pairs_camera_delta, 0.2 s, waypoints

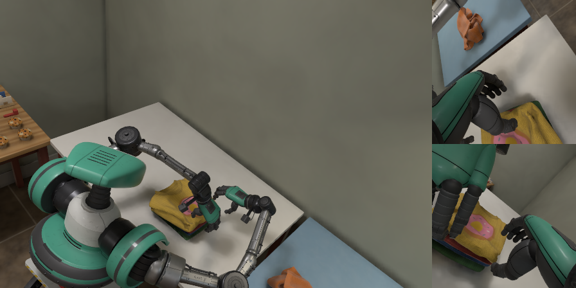R 23 250 1428, -50 48 72, -61 -79 10, 58, tips 15 10 124, 21 83 125, 4 83 125, -12 83 122, -28 85 110. L -59 304 1334, -36 48 80, -74 -67 7, 58, tips 15 -11 125, 21 -83 125, 4 -83 125, -12 -83 122, -27 -85 109. Base. Camera 1197, 18 -77 -61

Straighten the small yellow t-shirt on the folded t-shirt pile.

R: position x=+2 y=-3 z=-4 rotation rx=-0.5 ry=+0.4 rz=-0.6 grip=+12 thumb thumb_x=+0 thumb_y=-8 thumb_z=+0 index index_x=+0 index_y=+8 index_z=+0 middle middle_x=+0 middle_y=+8 middle_z=+0 ring ring_x=+0 ring_y=+9 ring_z=+0 little little_x=+0 little_y=+8 little_z=-2 | L: position x=-3 y=-9 z=-4 rotation rx=-0.7 ry=+0.1 rz=-0.8 grip=+13 thumb thumb_x=+0 thumb_y=+9 thumb_z=+0 index index_x=+0 index_y=-8 index_z=+0 middle middle_x=+0 middle_y=-8 middle_z=+0 ring ring_x=+0 ring_y=-9 ring_z=+0 little little_x=+0 little_y=-5 little_z=+0 | base forward=+0 left=+0 turn_left=+0.0
